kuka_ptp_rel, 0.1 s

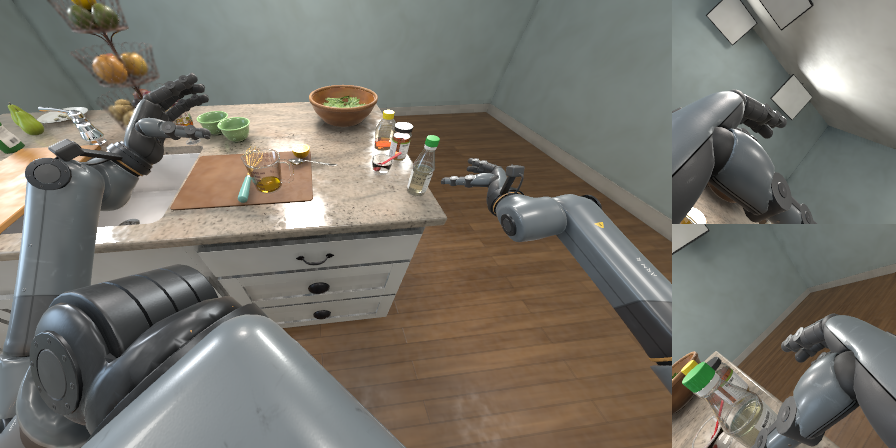R joints 58 32 -47 76 -137 24 -82, 709 109 134, 24 92 -31, 97 -25 1, 96, tips 17 -13 122, 29 106 123, 6 107 125, -18 107 121. L joints -42 22 77 135 133 -35 22, 295 529 318, 82 -56 11, -47 -77 -43, 96, tips 17 13 122, 29 -106 123, 6 -107 125, -18 -107 121. Torso joints 635. Camera 112 50 478, 53 43 -73, 63 -78 0

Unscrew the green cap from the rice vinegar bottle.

R: PTP_REL {A1 0.15, A2 -1.18, A3 -0.36, A4 -1.53, A5 -0.52, A6 -0.73, A7 -0.08}
R: SET_thumb({thumb_x 0.0, thumb_y 3.0, thumb_z 1.0})
R: SET_index({index_x 0.0, index_y -3.0, index_z 1.0})
R: SET_middle({middle_x 0.0, middle_y -4.0, middle_z 0.0})
R: SET_ring({ring_x 0.0, ring_y -4.0, ring_z 0.0})
